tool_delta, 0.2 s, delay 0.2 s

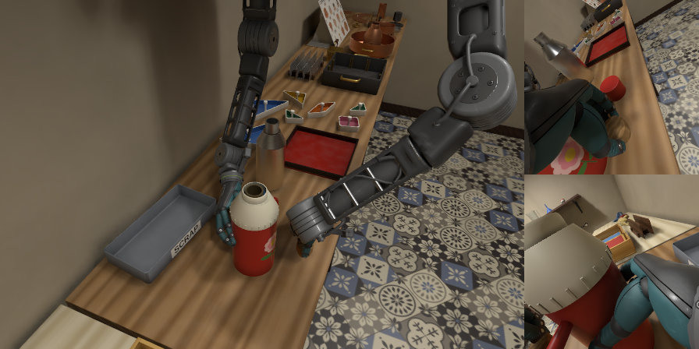R -18 693 635, 63 47 -61, -70 -1 -72, 96, tips 15 -14 122, 21 103 125, 4 101 126, -12 97 122. L 124 704 598, 0 100 0, -4 0 -100, 33, tips 16 -19 125, 24 -68 125, 6 -67 125, -10 -43 56. Base. Camera 802, 2 63 78, 100 -3 0

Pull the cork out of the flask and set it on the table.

R500500500500500500490t498546501i500471504m500477499r500492500 L501502561499500503485t502475494i498514496m500511496r500500500 B500500500
